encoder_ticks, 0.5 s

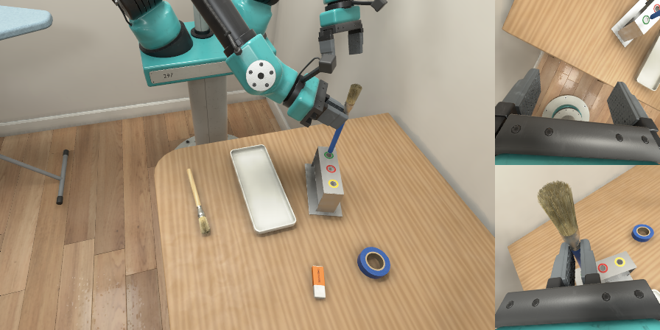R joints -18 50 91 112 26 33, 683 145 985, 53 77 -35, 82 -57 0, 12. L joints 3 11 129 101 -19 80, 465 277 989, 54 7 -84, 26 -96 9, 94. Camera 1055 -198 1390, -58 23 -78, 31 95 5
1842,2616,3080,3318,2343,2421,12,2082,2173,3520,3198,1830,2960,94

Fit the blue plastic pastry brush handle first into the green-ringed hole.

1849,2631,3083,3338,2353,2396,0,2082,2173,3520,3198,1830,2960,94
